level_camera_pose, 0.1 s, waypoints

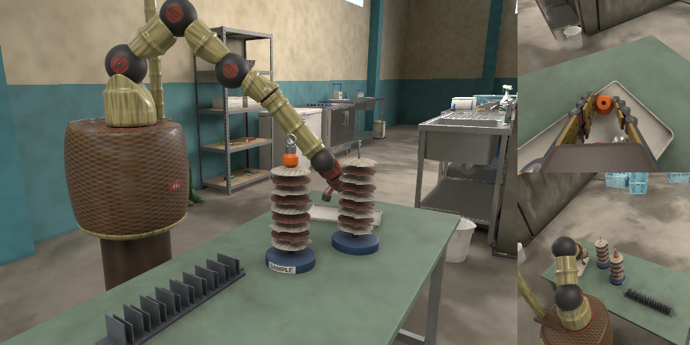R 377 454 1322, 60 71 37, 52 0 -85, 38. Base. Camera 490, 0 24 97, 100 2 0
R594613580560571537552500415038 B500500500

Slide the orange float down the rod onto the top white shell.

R595609580560571537552500415028 B499499500
